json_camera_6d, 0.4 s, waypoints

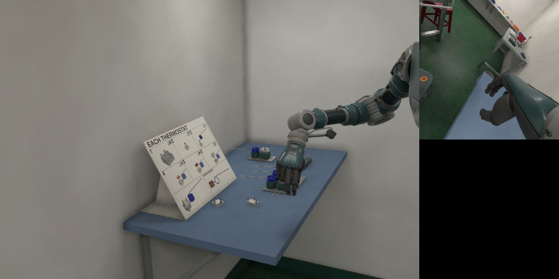R 267 155 1324, -1 97 25, -45 22 -87, 37, tips 15 21 124, 24 73 125, 7 73 125, -10 40 66, -21 39 60. Base. Camera 642, -5 -96 -27
{"arm": {"position": [0.267, 0.155, 1.324], "rotation": [0.895, 0.123, -0.428, -0.445, 0.223, -0.867], "gripper": 0.037, "thumb": [0.015, 0.021, 0.124], "index": [0.024, 0.073, 0.125], "middle": [0.007, 0.073, 0.125], "ring": [-0.010, 0.040, 0.066], "little": [-0.021, 0.039, 0.060]}, "base": [0.000, 0.000, 0.000]}

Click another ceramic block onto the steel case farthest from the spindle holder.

{"arm": {"position": [0.262, 0.150, 1.331], "rotation": [0.884, 0.128, -0.450, -0.468, 0.220, -0.856], "gripper": 0.038, "thumb": [0.015, 0.020, 0.124], "index": [0.024, 0.073, 0.126], "middle": [0.007, 0.074, 0.125], "ring": [-0.010, 0.040, 0.066], "little": [-0.021, 0.039, 0.060]}, "base": [0.000, 0.001, 0.000]}
